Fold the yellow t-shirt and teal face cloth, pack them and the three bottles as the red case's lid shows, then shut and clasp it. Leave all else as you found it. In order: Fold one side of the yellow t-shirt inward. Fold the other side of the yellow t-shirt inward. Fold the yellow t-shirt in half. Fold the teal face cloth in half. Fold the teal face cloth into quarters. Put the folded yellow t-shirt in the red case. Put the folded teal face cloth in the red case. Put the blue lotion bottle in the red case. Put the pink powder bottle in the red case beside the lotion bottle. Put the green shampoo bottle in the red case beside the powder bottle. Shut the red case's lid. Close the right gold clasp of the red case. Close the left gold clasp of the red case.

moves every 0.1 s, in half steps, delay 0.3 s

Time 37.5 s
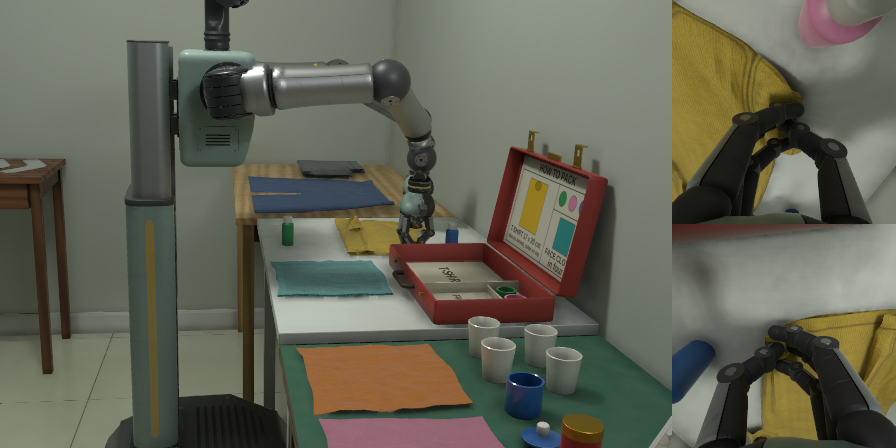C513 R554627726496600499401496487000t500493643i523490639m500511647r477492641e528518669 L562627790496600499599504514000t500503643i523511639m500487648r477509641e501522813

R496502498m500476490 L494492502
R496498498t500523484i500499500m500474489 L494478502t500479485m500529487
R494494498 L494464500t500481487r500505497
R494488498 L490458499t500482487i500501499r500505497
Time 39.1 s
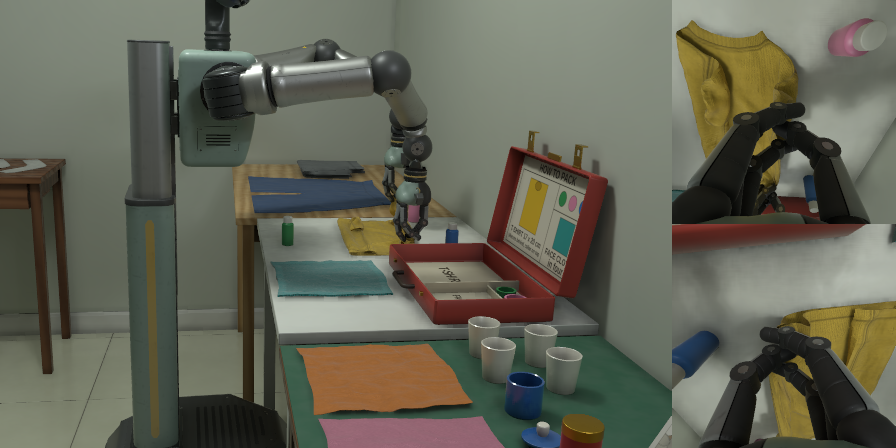C513 R551620726498600499401498486000t500506639i523485638m500518651r477488641e527513666 L547606789499600500599501514000t500496640i523512638m500483651r477515638e491507828

R484502499 L456514495t500479484
R484504497 L456518495
R484504497 L456520495m500537484
R486504497 L458520495e491506511
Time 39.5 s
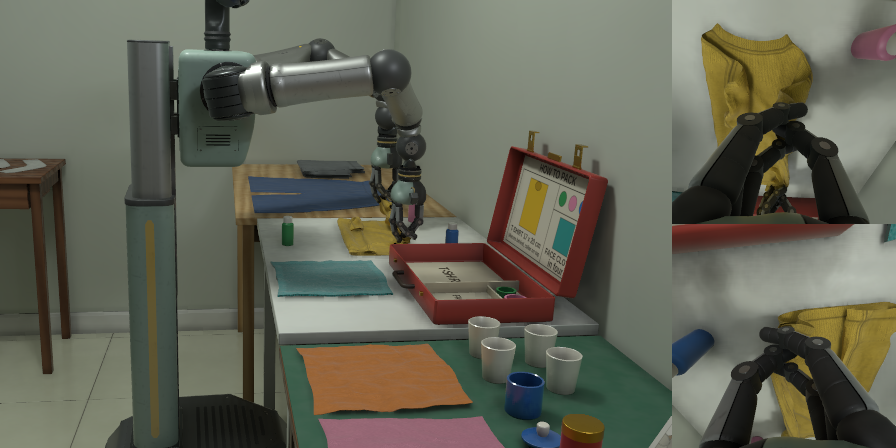C513 R549620726500600500401500486000t500507639i523484638m500518652r477488641e527513664 L537607788500600500599500514000t500495641i523515638m500482652r477515638e487507834

R486506497 L460522496
R486506497 L466522496
R488504497 L470522496
R492506498 L476520499
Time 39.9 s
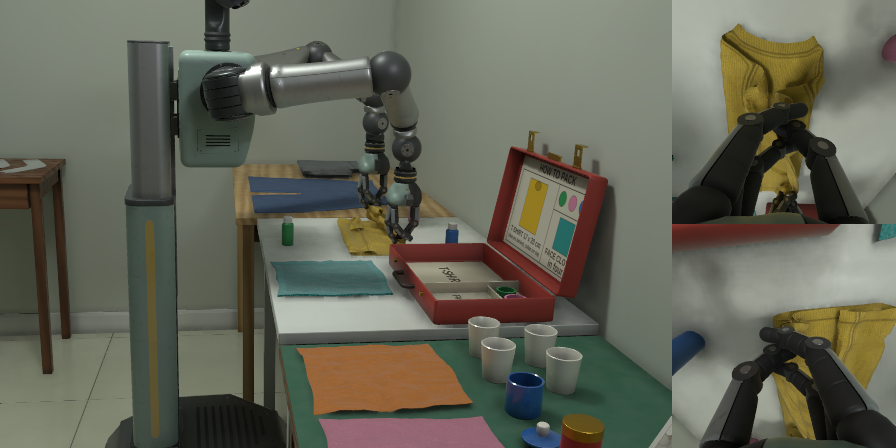C513 R546621725500600500401500486000t500507640i523484638m500519652r477488641e527514663 L529612787500600500599500514000t500495641i523515638m500482652r477515638e485509837

R494504498 L484512499m500537483
L490506499
hold
Rt500517486
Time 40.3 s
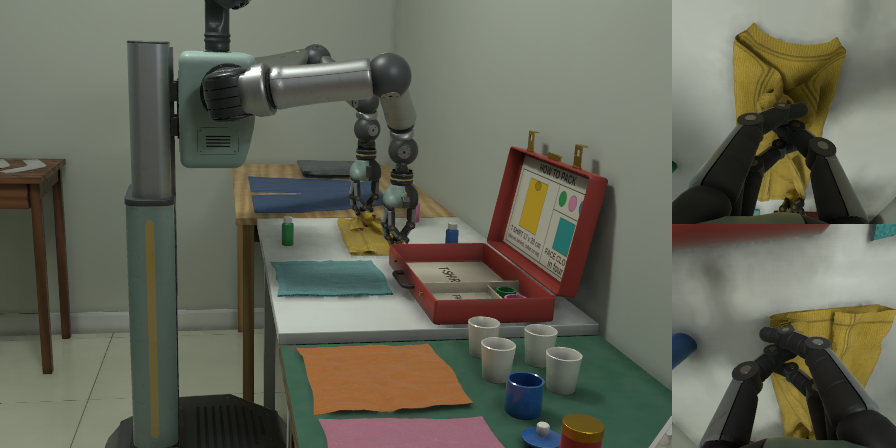C513 R544623725500600500401500486000t500507640i523484638m500519652r477488641e527515662 L523617786500600500599500514000t500494641i523515638m500482652r477515638e484511839

hold
Rm500462483
R500498500 L504494500
R504496500 L512488501
R508494500 L524482501
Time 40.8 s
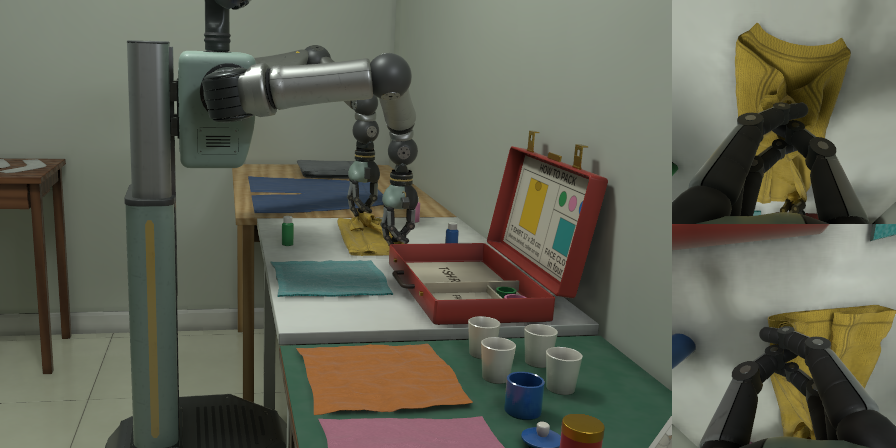C513 R543623725500600500401500486000t500508639i523484638m500519652r477489641e527515662 L522617786500600500599501514000t500494641i523515638m500482652r477515638e483512840

R510494499 L530478502
R512494499 L538478504
R512496501 L544480505
R512496501 L546488505
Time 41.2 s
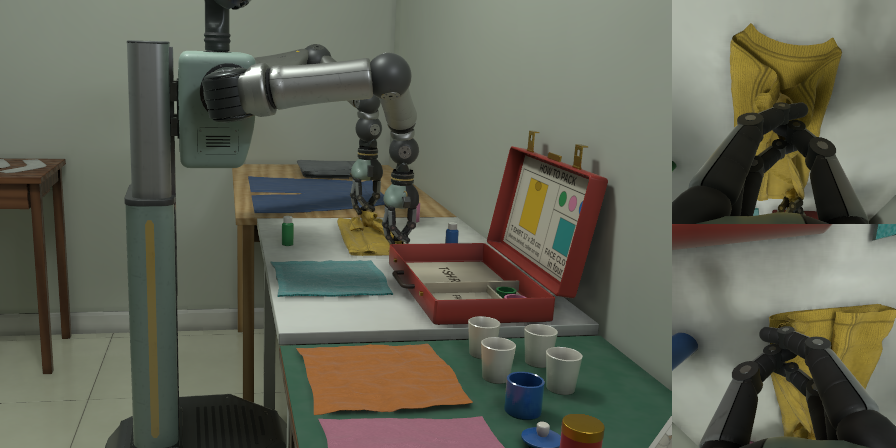C513 R545622725500600500401500486000t500507639i523484638m500518652r477489641e527515662 L525615787500600500599501514000t500495641i523515638m500482652r477515638e484511839

R514498501 L548494505
R514500501 L548498505
R514502501 L548498503
R514502501 L548498503
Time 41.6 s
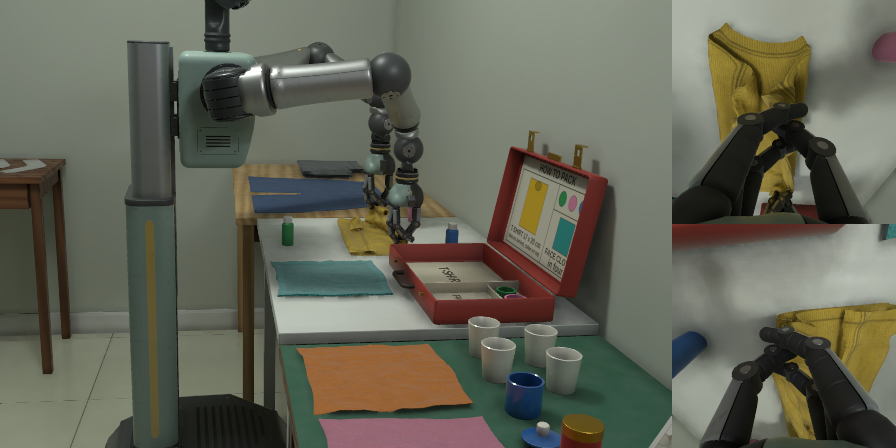C513 R548621726500600500401500486000t500508640i523484638m500519652r477488641e527514664 L536612788499600500599501514000t500494641i523515638m500482652r477515638e487510834

R512502499 L546500505e522504465
R512504499 L546508505e520506467
R510506501 L542516503
R510508501 L536524502
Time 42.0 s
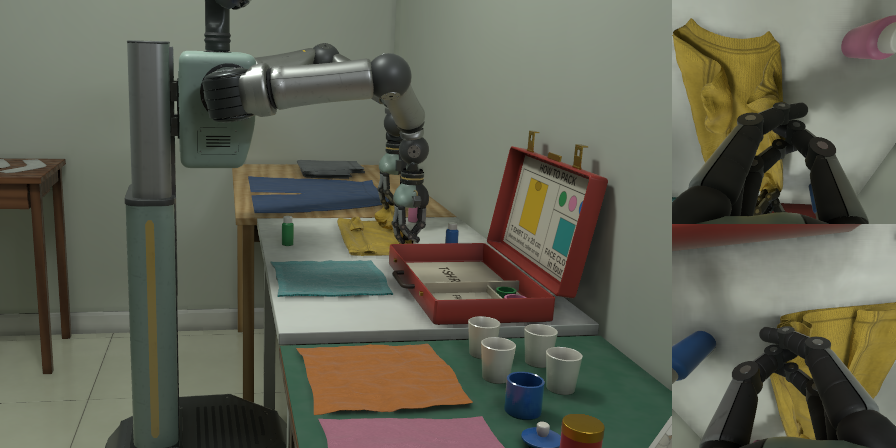C513 R551622726500600500401500486000t500507639i523484638m500518652r477488641e527515665 L546612789499600500599501514000t500495641i523515638m500482652r477515638e491511829

R508508500 L530524502
R504504500 L520520503
R502502500 L514514501
L504506500500500498500
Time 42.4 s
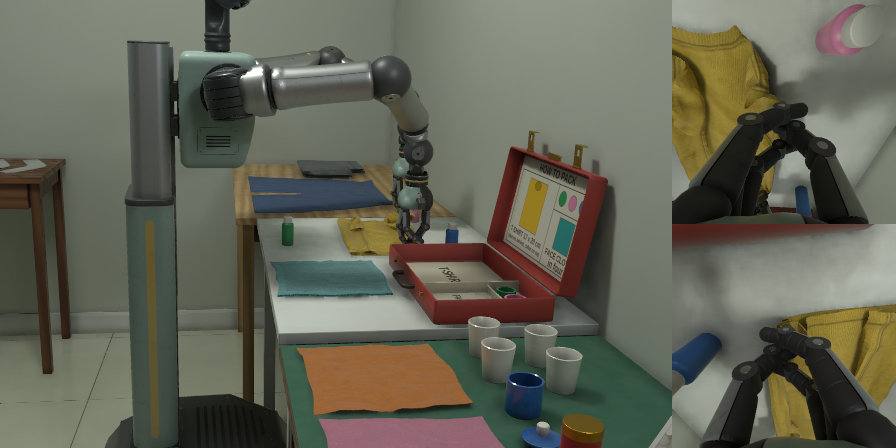C513 R554624726499600500401499486000t500507639i523484638m500518652r477488640e527516666 L556616790499600500599501514000t500494641i523515638m500482652r477515638e496514821

R498500500 L500500500
hold
hold
hold
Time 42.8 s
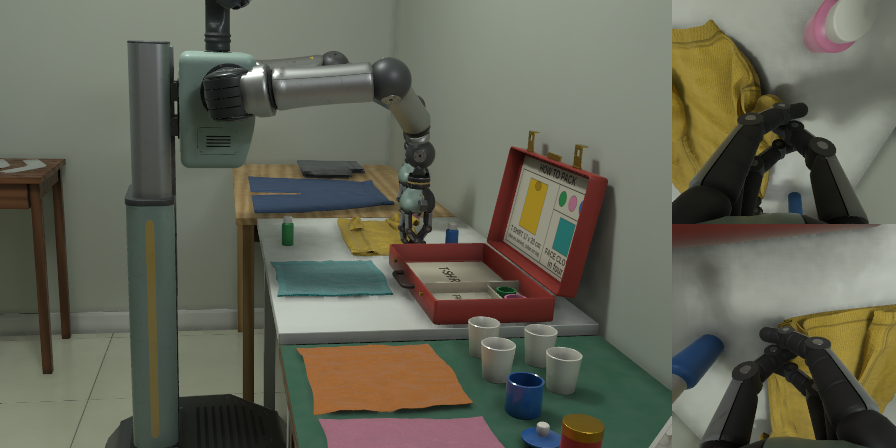C513 R555625726500600500401500486000t500508639i523484638m500518652r477488640e527517667 L559619791500600500599500514000t500493641i523515638m500481652r477515638e497516820

R500498500 L502502500
R502500500 L510506501
R504502498 L518512501
R506502498 L524514501
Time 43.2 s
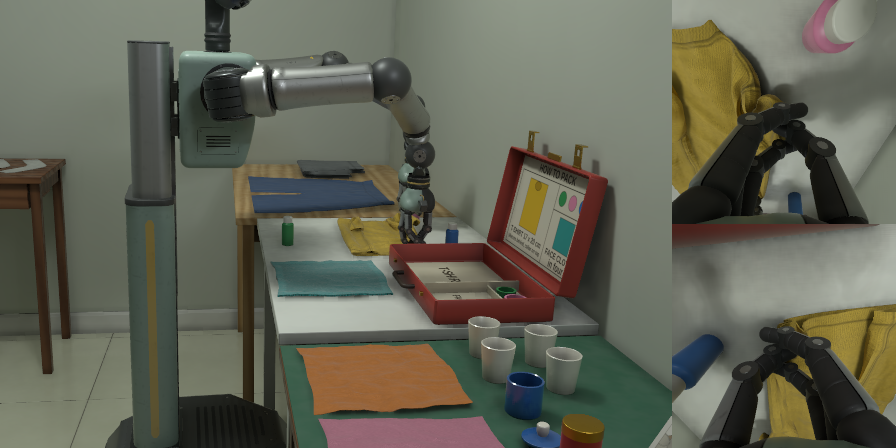C513 R555625727500600500401500486000t500507639i523484638m500518652r477488640e527517667 L559619791500600500599500514000t500495641i523515638m500482652r477515638e497516820

L522514503
R498496498 L516508501
R492494498 L496492500
R490492499 L474478496
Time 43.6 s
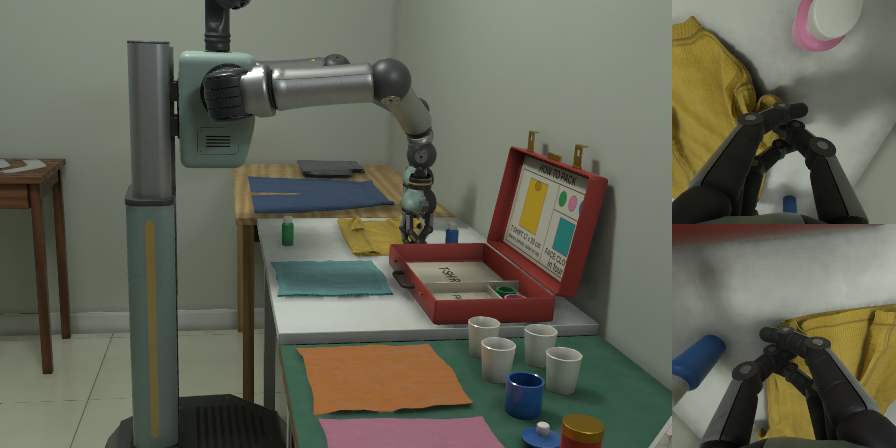C513 R556625727500600500401500486000t500507639i523484638m500518652r477488640e528517667 L563621791500600500599500514000t500494641i523515638m500482652r477515638e499518816

R488492499 L464474496
R488492499 L460476498
R488494499 L460480496
R488494497 L458484495
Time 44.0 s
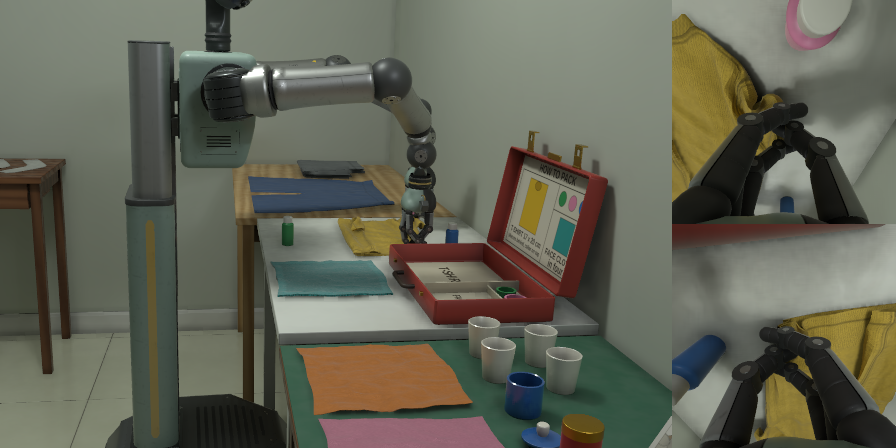C513 R555625726500600500401500486000t500508639i523484638m500518652r477488640e527517667 L563621791500600500599500514000t500493641i523515638m500481652r477516638e499518816

R488496497e500494504 L456488495
R488496497 L456490495
R486496499 L456494495
R486498499 L454496495
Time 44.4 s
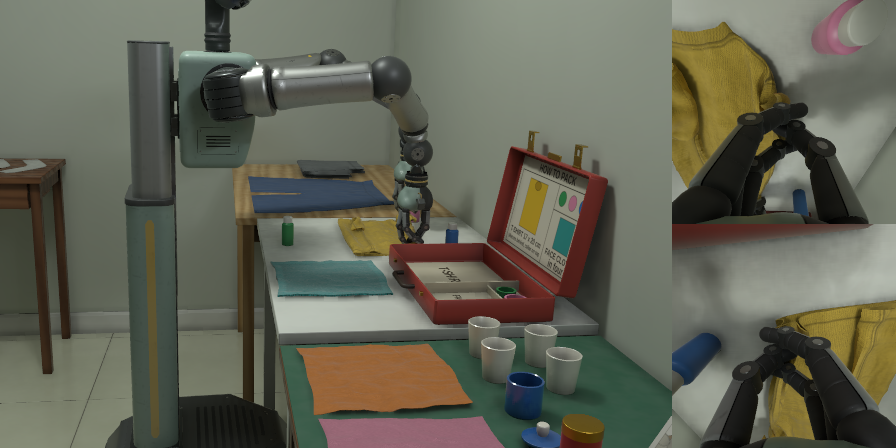C513 R553623726500600500401500486000t500507639i523484638m500518652r477484638e527515666 L554616790500600500599500514000t500494641i523515638m500482652r477516638e494513825

R486498499 L454498495
R486500497 L456500495
R488500497 L460502496e489496513
R490500497 L464504498
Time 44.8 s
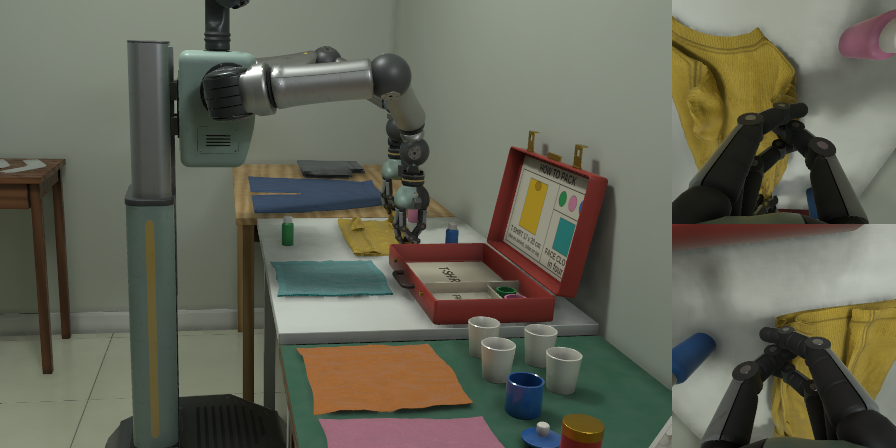C513 R551623726500600500401500486000t500508639i523484638m500518652r477484638e527515665 L545615789500600500599500514000t500494641i523515638m500482652r477516638e490512831

R492498498 L472504496
R494498500 L480504497
L488502499
hold
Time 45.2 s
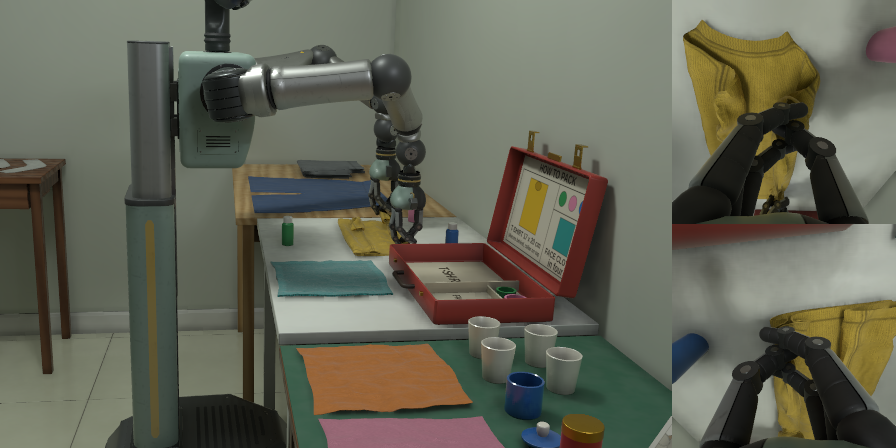C513 R548623726500600500401500486000t500508639i523484638m500519652r477484638e527515664 L537616788500600500599500514000t500494641i523515638m500482652r477516638e487512835

hold
hold
L498498498
hold
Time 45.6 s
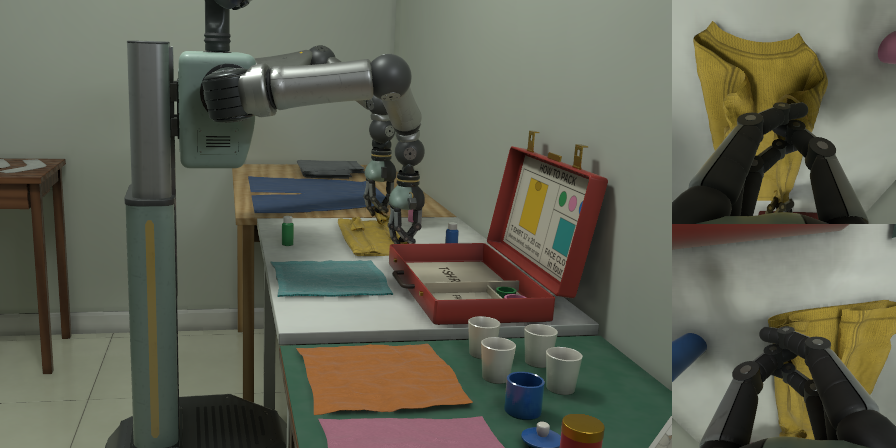C513 R548623726500600500401500486000t500508639i523484638m500518652r477484638e527515664 L535617788500600500599500514000t500494641i523515638m500482652r477516638e487512835

R496500498 L494502498
L490506497
R496502498 L484510499
R494504500 L480514499
R492504500 L480518497
R492502498 L482518497
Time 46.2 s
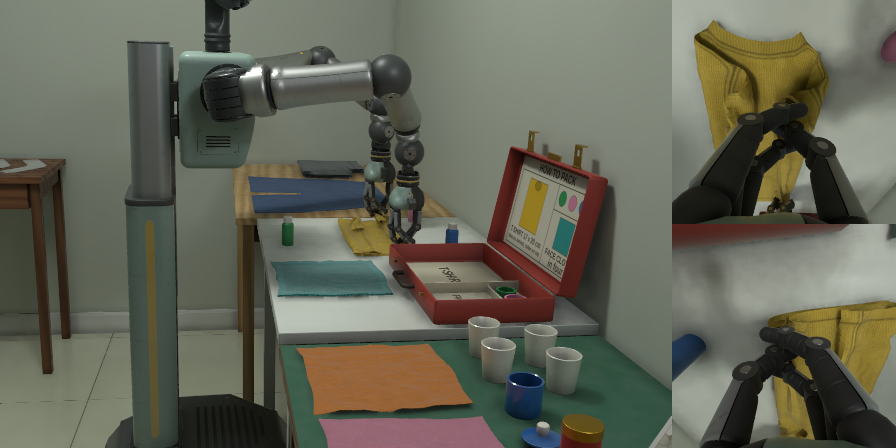C513 R548624726500600500401500486000t500509639i523484638m500519652r477484638e527515664 L534618788500600500599500514000t500494641i523515638m500482652r477516638e487513836

R494502498 L484516499
L488510499
L494504500
hold
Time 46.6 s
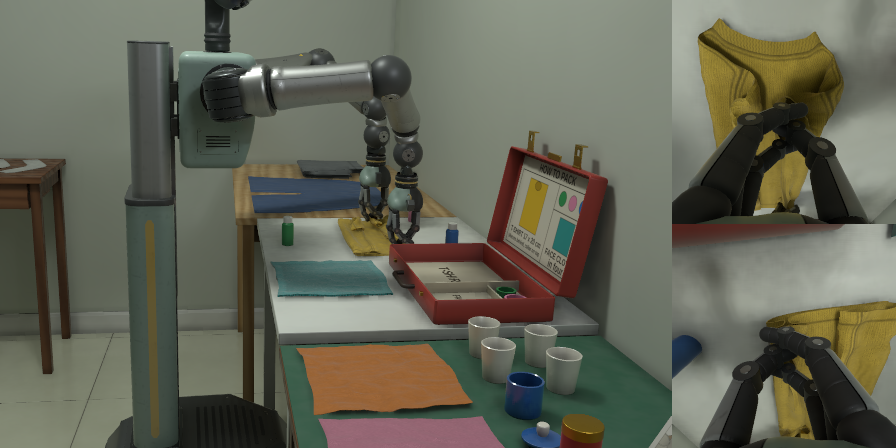C513 R547624726500600500401500486000t500508639i523484638m500518652r477484638e527516664 L530621787500600500599500514000t500494641i523515638m500482652r477516638e487515837

hold
hold
Rt500513490i500504502m500467486r500504502 Lt500484486i500497501m500533485r500497501
Rt500496500i500519507m500484493r500519507 Lt500504498i500482506m500517491r500481506
Rt500472505i500529508m500504496r500536509 Lt500527504i500465508m500499494r500471507
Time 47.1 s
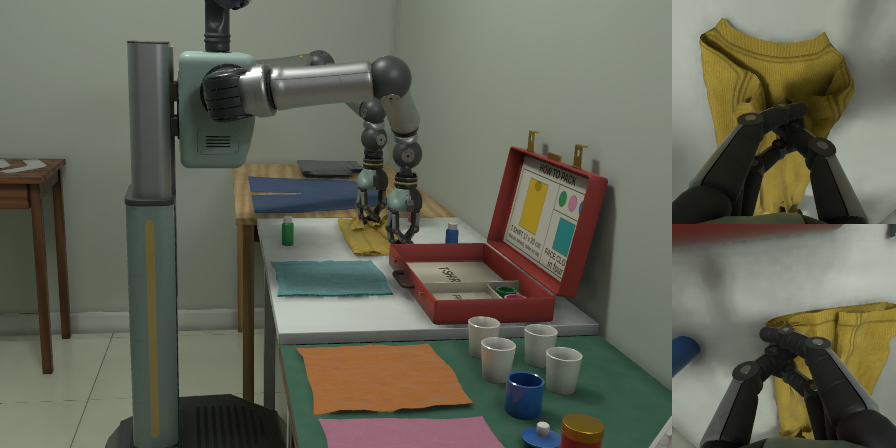C513 R547625725500600500401500486000t500508639i523484638m500519652r477484638e527516663 L529623787500600500599500514000t500494641i523515638m500482652r477516638e486516837

Rt500463506i500532506m500512496r500538506 Lt500529505i500462507m500491495r500468507
Rt500465504i500524503m500512495r500528503 Lt500538507i500483504m500504497r500484504
Rt500476501i500519502m500508497r500516501 Lt500543506i500516497m500519496r500512498
Rt500491499m500502498 Lt500518503i500530492m500529492r500525493
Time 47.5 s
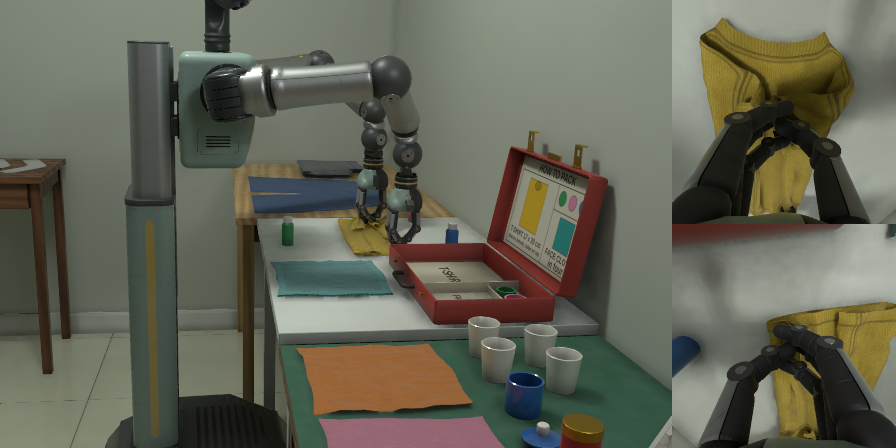C513 R547625725500600500401500486010t500492643i523508645m500519649r477511646e527516664 L529623787500600500599500514009t500509643i523489646m500483647r477492645e486516837

Rt500499500 Lt500494498i500530490m500527491r500527491
Rt500501500m500499500r500501500 Lt500479493i500520492m500521492r500519492
Ri500501500 Lt500481493i500508498m500511498r500508498
Rt500501500 Lt500487497i500478507m500478507r500478507
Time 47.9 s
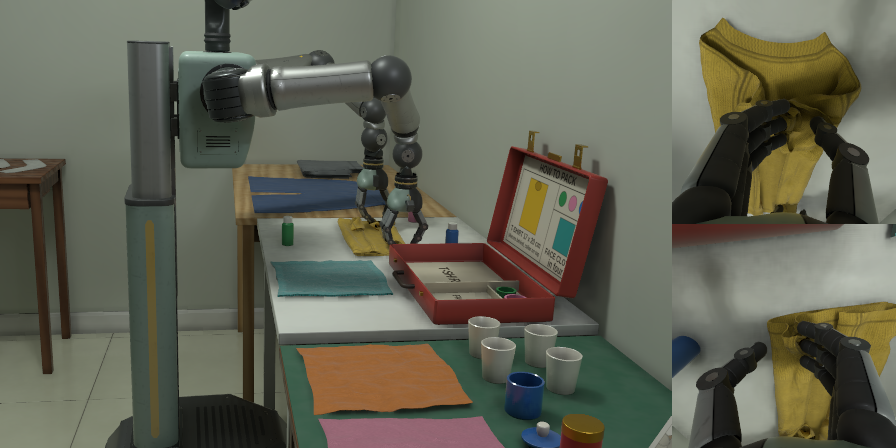C513 R547625725500600500401500486039t500470644i523525647m500527646r477526647e527516664 L529623787500600500599500514023t500541650i523502643m500500643r477502643e486516837

Li500469509m500470508r500469509
Lt500494499i500467507m500461506r500467507
Lt500504500m500476503
Lt500508500i500485501m500486501r500485501
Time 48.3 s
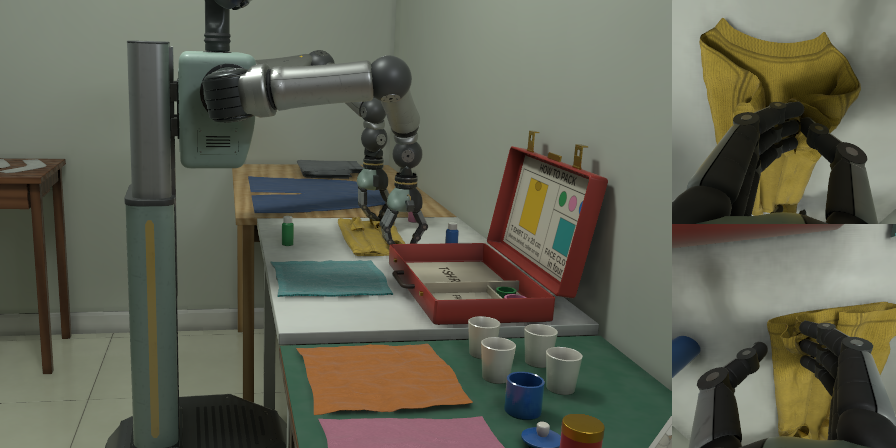C513 R547625725500600500401500486037t500471645i523526647m500526646r477526647e527516664 L529623787500600500599500514003t500524645i523505642m500504642r477505642e486516837

Li500491500m500496500
hold
hold
R496496498 L498494500
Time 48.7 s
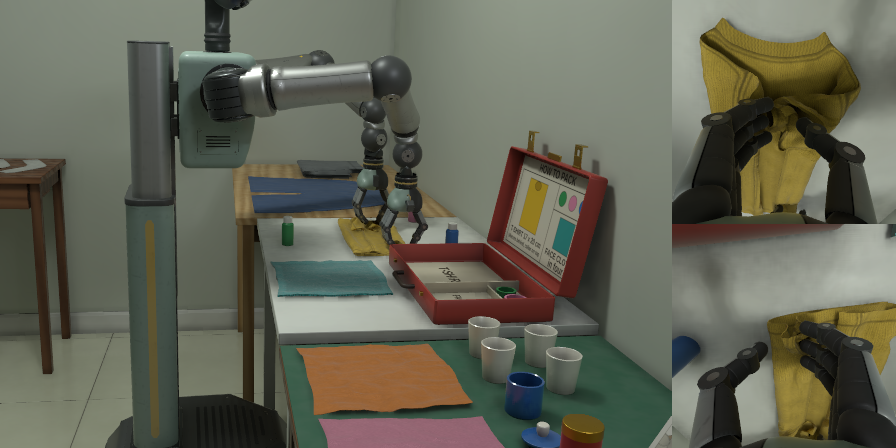C513 R547625725500600500401500486037t500472645i523526647m500526646r477526647e527516664 L529623787500600500599500514033t500525645i523478647m500474647r477478647e486516837

R496488498 L496488500
R496478498 L494478500
R494468500 L492470500
R492464500 L494464500
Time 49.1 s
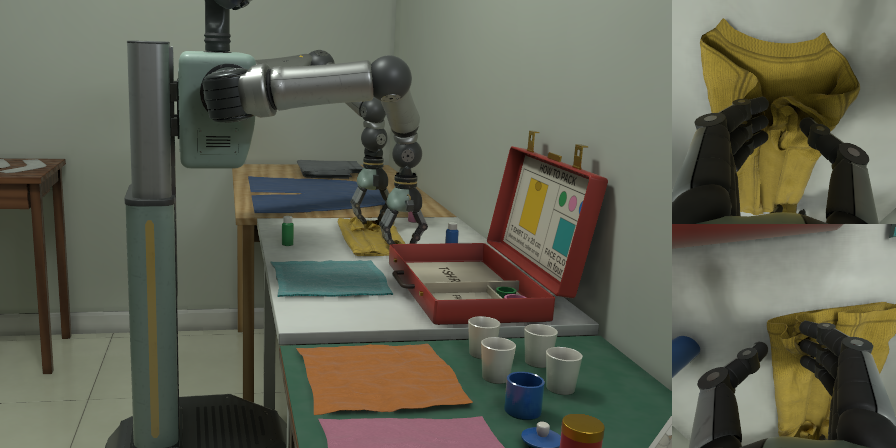C513 R546624725500600500401500486037t500472645i523526647m500526646r477526647e527516663 L529622788500600500599500514037t500528645i523474647m500474647r477474647e486516837

R492462498 L494464500
R492464496 L496464500
R492464496 L496466502
R490464495e494476498 L496464502
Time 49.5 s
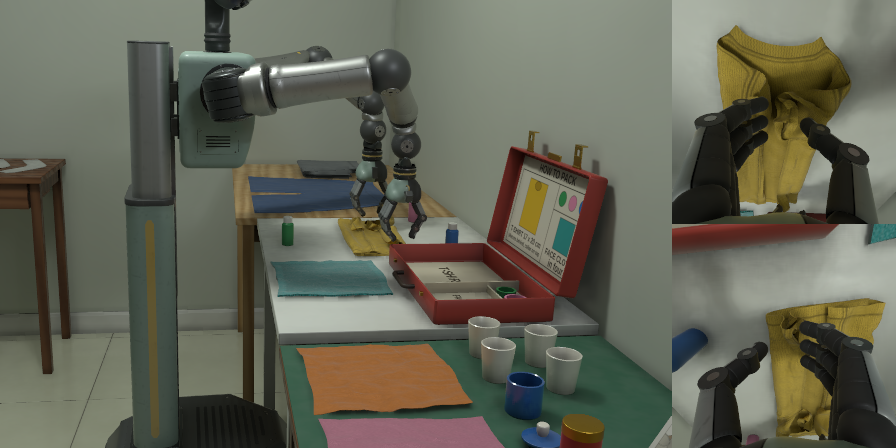C513 R545617725500600500401500486037t500472645i523526647m500526646r477527647e526511661 L528615788500600500599500514037t500528645i523474647m500474647r477474647e484512839

R490462497 L496464502
R492466496 L496468502e496478496
R494474496 L498474502
R496486496 L498484500
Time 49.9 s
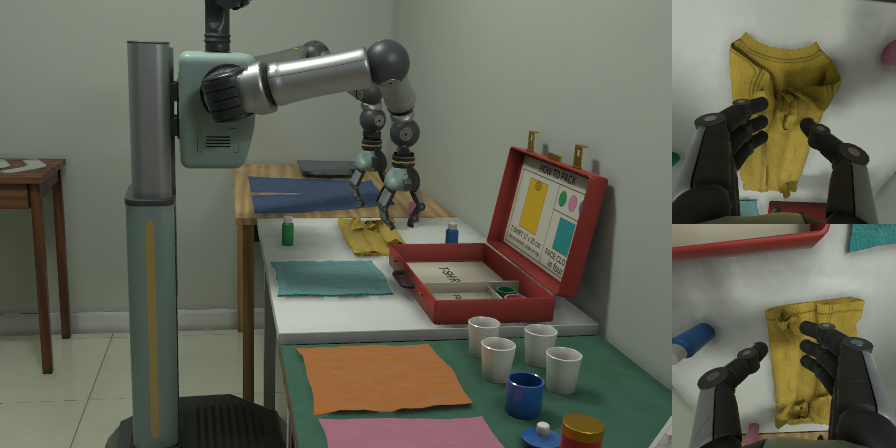C513 R544610724500600500401500486037t500472645i523526647m500526646r477527647e525508660 L528609788500600500599500514037t500528645i523474647m500474647r477474647e483509840

hold
R498498500 L498498500
hold
hold
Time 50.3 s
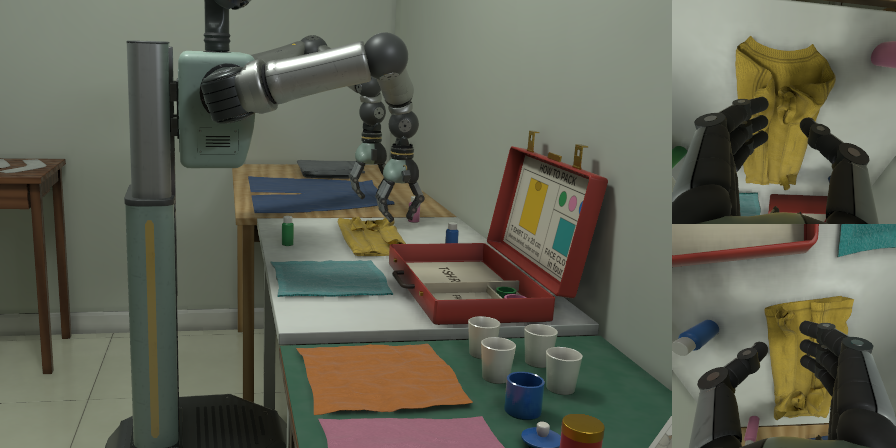C513 R543606724500600500401500486037t500472645i523526647m500526646r477527647e524504658 L527604789500600500599500514037t500528645i523474647m500474647r477474647e481505840

Lt500502501i500496501m500497501r500496501
Lt500514503i500483503m500486503r500483502
Lt500527504i500456501m500469503r500453499
Lt500539501i500433485m500459500r500439490
Lt500536498i500442481m500465497r500446484
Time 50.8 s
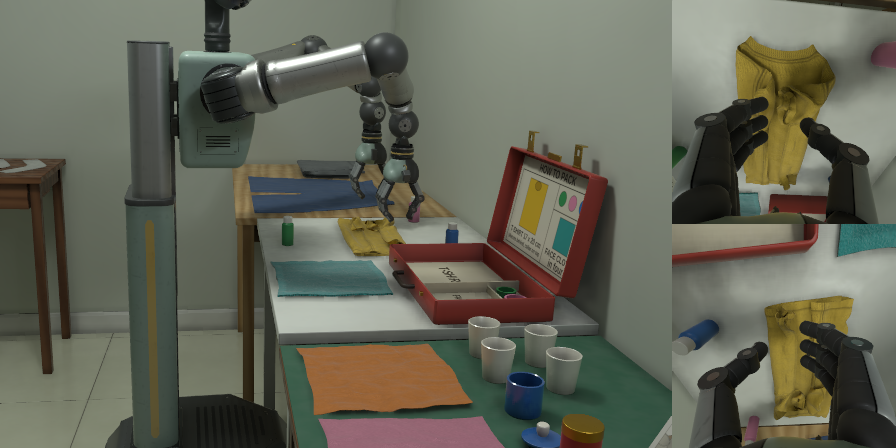C513 R543606724500600500401500486037t500472645i523526647m500526646r477527647e524504659 L527604789500600500599500514037t500528645i523473647m500473647r477473647e481505840

Lt500525496r500464482
Lt500515496i500485489
Li500494495r500491493
Lr500496496
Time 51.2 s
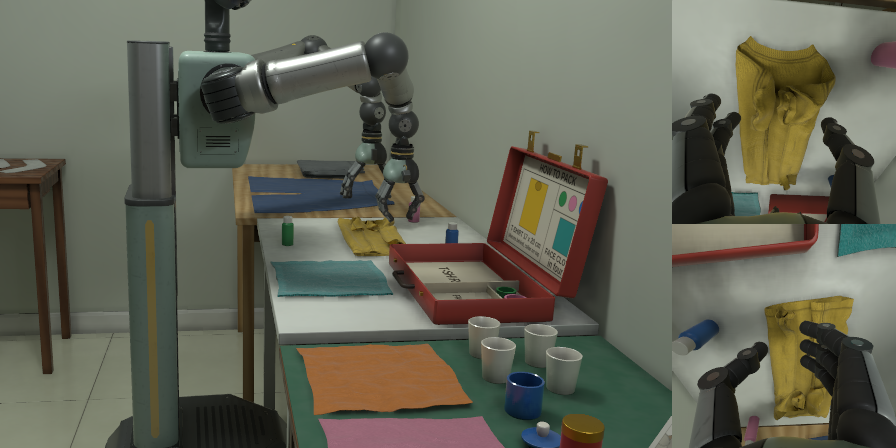C513 R543606724500600500401500486037t500472645i523526647m500526646r477527647e524504659 L527604789500600500599500514108t500561649i523413641m500435649r477417642e481505840

Rt500498501i500504501m500503501r500504501 Li500496497
Rt500486504i500517502m500514504r500517503 Li500498498
Rt500473505i500544501m500531504r500543501
Rt500461501i500567485m500541500r500567485
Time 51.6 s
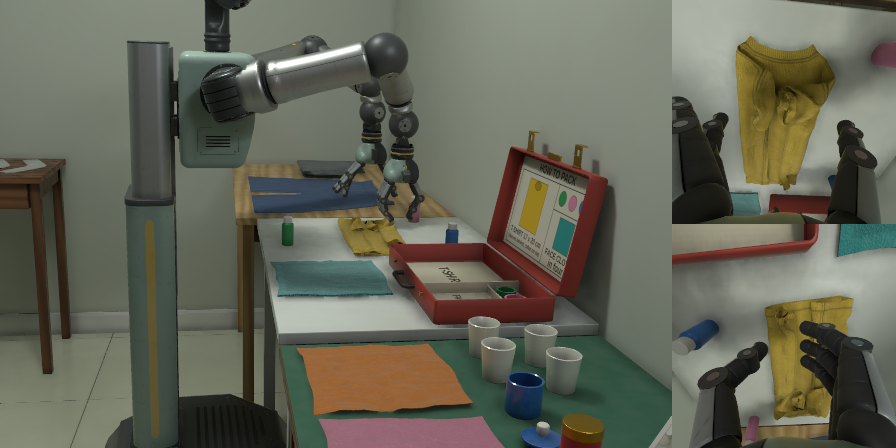C513 R543606724500600500401500486037t500472645i523526647m500526646r477527647e524504659 L527604789500600500599500514126t500575645i523399631m500427647r477399631e481505840

Rt500465498i500558481m500535497r500558481 Li500498498
Rt500475496
Rt500485496i500515490m500509497r500515489
Ri500507495r500506495
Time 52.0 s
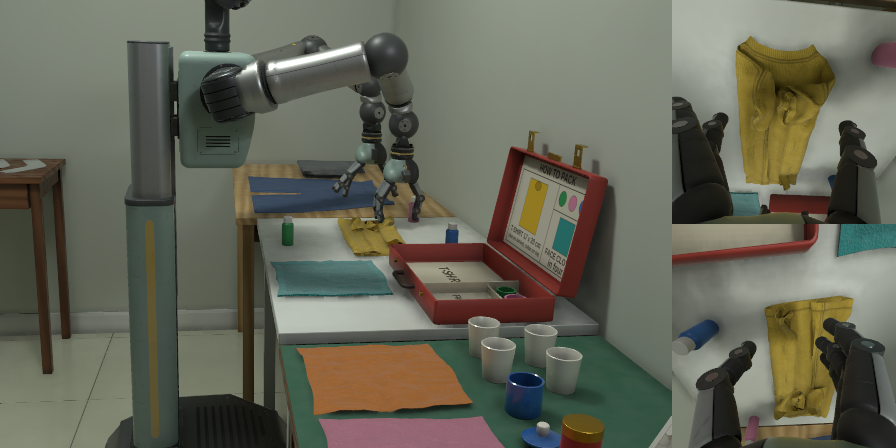C513 R543606724500600500401500486084t500451650i523565649m500553651r477565649e524504659 L527604789500600500599500514126t500576645i523399631m500427647r477398629e481505840

hold
R496498498500502500500t500501499m500497500 L500498496500504500500t500496500i500498498m500503500
R490498495500508498500t500506499m500494500 L503498488500508500500t500493500m500506500
R484498493502516498500t500509500m500491500 L505498480500516502500t500490500m500509500
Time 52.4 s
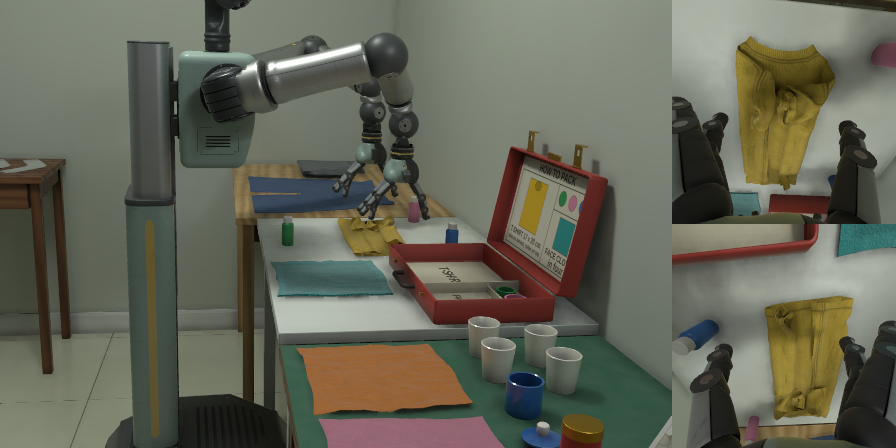C513 R543606724500600500401500486126t500427646i523602630m500573647r477600631e524504659 L527604789500600500599500514126t500576645i523399631m500427647r477398629e481505840

R479500491502522498500t500511500m500490500 L508498472500522502500t500489499m500510499
R475500490502528498500t500510500m500489500 L512498465500528502500t500490499m500511499
R471500490502532498500t500508500m500489500 L513498459498532502500t500492500m500511500
R471500488502532498500t500506500m500489500 L513498457498532502500t500494500m500511500
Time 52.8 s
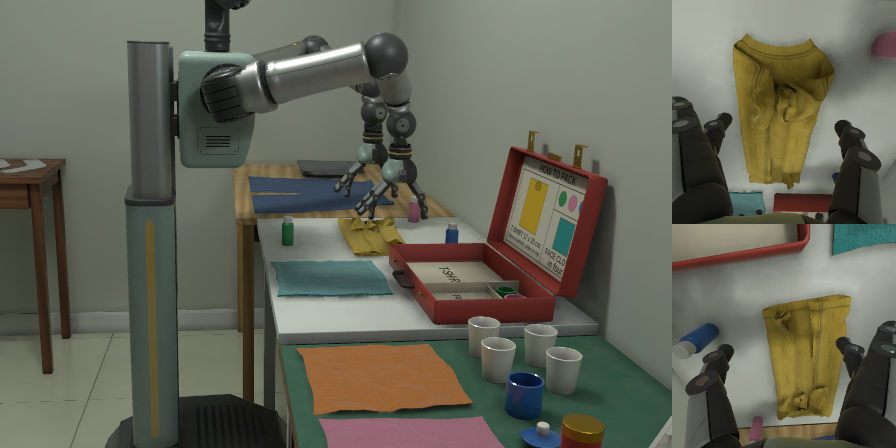C513 R542605723501600500400501493119t500431645i523601631m500567647r477603629e524504657 L528604787499600499600501507119t500569645i523400631m500433647r477398629e483505838

R471500488500534498500t500505500m500489500 L515498457498534502500t500494500m500511500
R473500490500534498500t500506500m500489500 L513498455498534502500t500494500m500511500
R472502492502534498500t500507499m500489500 L513500455500534502500t500493500m500511500
R474502492502532498500t500508499m500489500e499500492 L511500457500532502500t500492500m500512500
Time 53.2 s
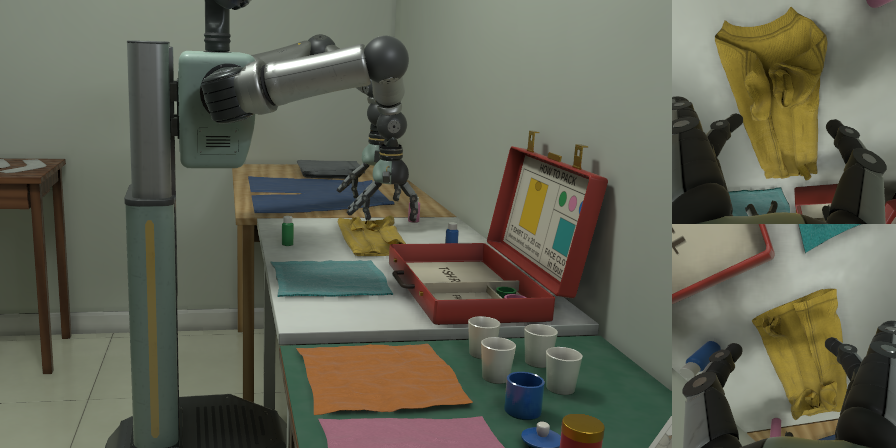C513 R536606721503600502402503518094t500441646i523601631m500553647r477603629e524506652 L532604777497600499598503482094t500559645i523400631m500447647r477398629e489504829

R476502493502534498500t500509500m500488500 L511498455498534502500t500491500m500512500
R478500495502534498500t500509500m500488500 L511498455496534502500t500491500m500512500
R478502497502534498500t500509500m500488500e500502500 L511500455496534502500t500491500m500511500
R478504497502532498500t500509500m500495500e498486506 L511502455496532502500t500491500m500505500
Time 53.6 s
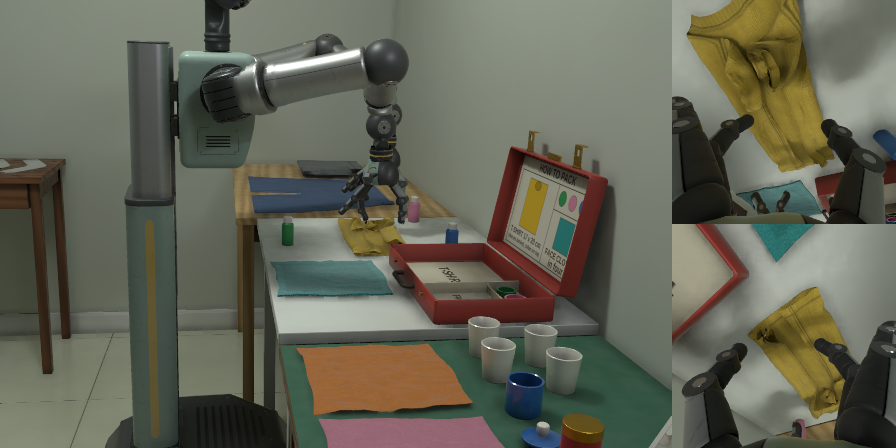C513 R530606719505600502410504543074t500449645i523601631m500540647r477603629e524507650 L535604768494600499590505457074t500552645i523400631m500460647r477398629e494503819

R480504497502532498500t500509500m500495500e498484504 L511502455496532502500t500491500m500505500
R482504497504534498500t500509500 L509502452496532502500t500491500
R480508497504534498500t500510500 L509502452496534502500t500490500
R482510497504534498500t500501499m500497499 L511504451496534502500t500496500
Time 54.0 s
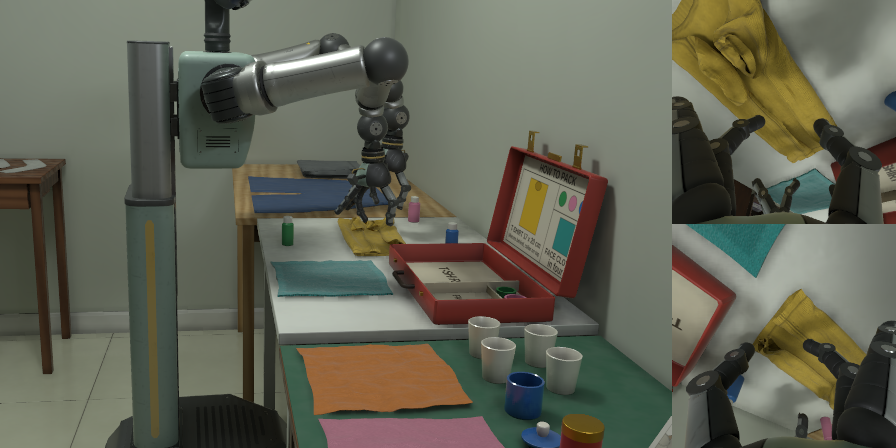C513 R527607718507600502422504562055t500457645i523601631m500529647r477603629e523506650 L538605759492600498578505438055t500544645i523400631m500471647r477398629e497503812

R482510499504532498500t500509498i500500499m500485496r500498501 L511504449498534502500t500491498i500499499m500514496r500501501
R484510499504532498500t500502500i500502498m500499500r500500499 L507506446498534502500t500498499i500498498m500501500r500499500
R484512497504534498500t500505500i500502498m500503501r500500499 L507506444496532502500t500495500m500498501
R484512497502534498500t500502500m500503501r500502499 L507512444496532502500i500496496m500493502
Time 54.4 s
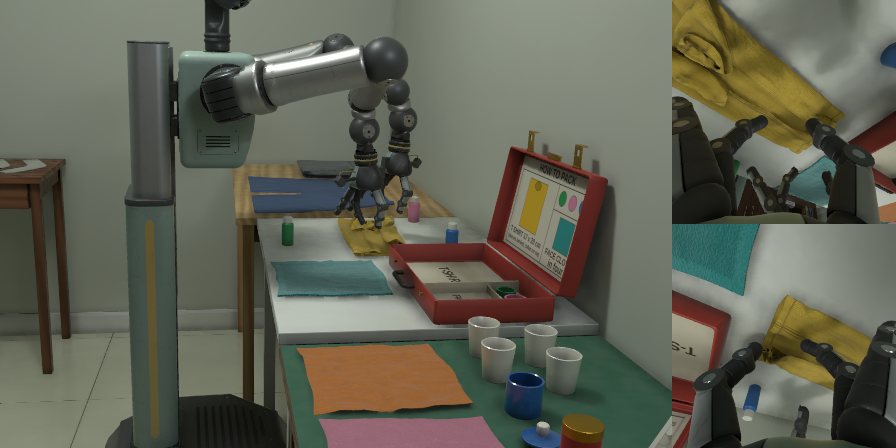C513 R523609717509600503440503580043t500466645i523601631m500527647r477603629e524507650 L541605748490599497560504420043t500534646i523400631m500473647r477398629e501504801

R484512499502532498500t500503500i500504496m500504500r500501500 L508520442496534502500r500501501
R488514501504530498500m500502500e504510506 L508526442494532500500t500498500
R490514501504530498500 L509528444494528500500i500497498
R492510501502524498500i500503498 L507524452496524500500
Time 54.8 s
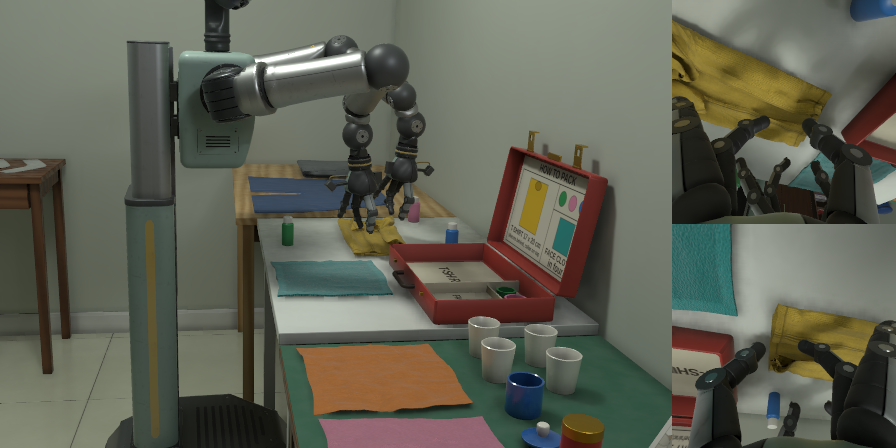C513 R520612717511599503462502593037t500469645i523600632m500524647r477602629e524510650 L543608736487599498538503407037t500530645i523400632m500475647r477397628e503505787

R492508501502518500500 L504520464498518500500i500497497
R494504502502512500500i500503497 L501512478498510498500
Ri500501499 Li500499499
L498498502
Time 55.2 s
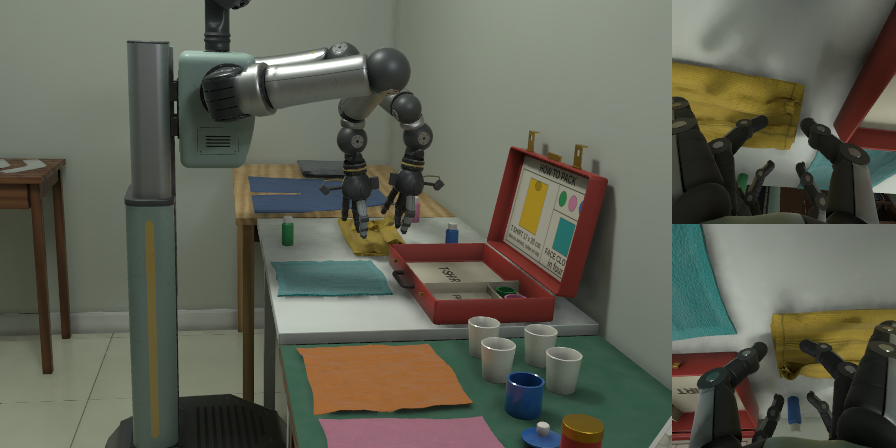C513 R518615717513599503484499599037t500471645i523601631m500526646r477603629e525512652 L546614723486599498515500401037t500529645i523399630m500474647r477397629e504511771

hold
hold
hold
hold
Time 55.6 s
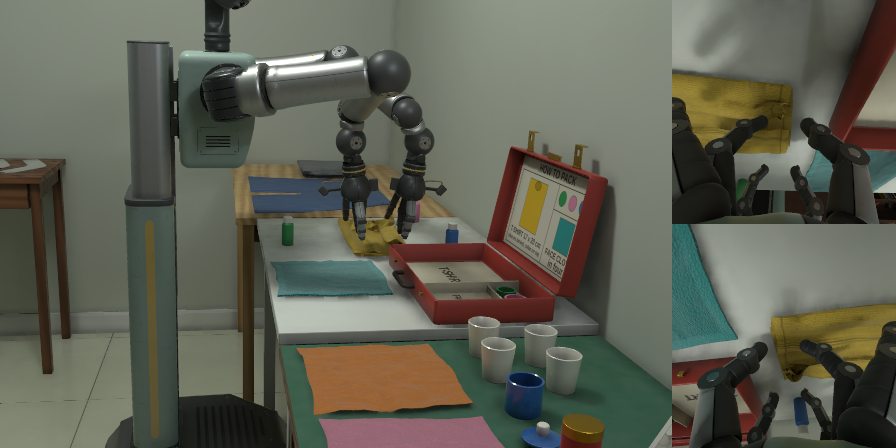C513 R518616717513599503488499599037t500471645i523603629m500526646r477602629e525513652 L546615721486599497512499401037t500529645i523397629m500474647r477397629e504511770

hold
L496498504
hold
hold
hold
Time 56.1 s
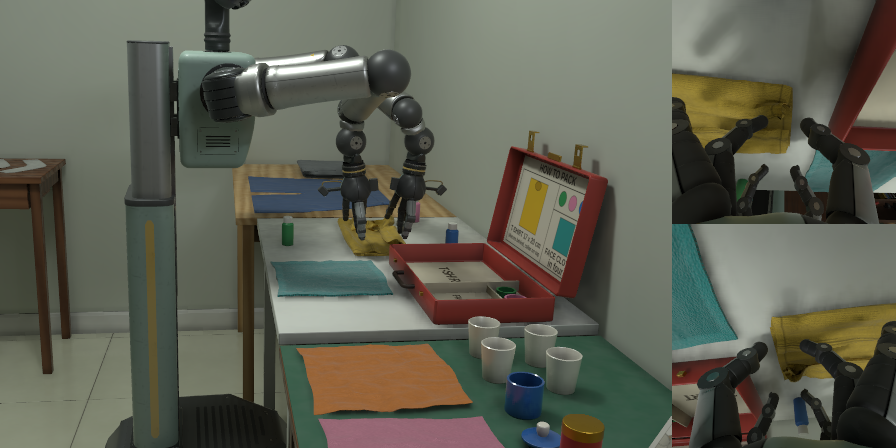C513 R518616717513599503488499599037t500471645i523602629m500526646r477602629e525513652 L546615721487599497512499401037t500529645i523397629m500474647r477397629e504511770

R498506500 L498506502
R500512500 L500514502
R502520502502500500500 L500522504502502500500
R502526502 L502526504504502500500e501532480
R502530500504500500500 L502530504e503542486
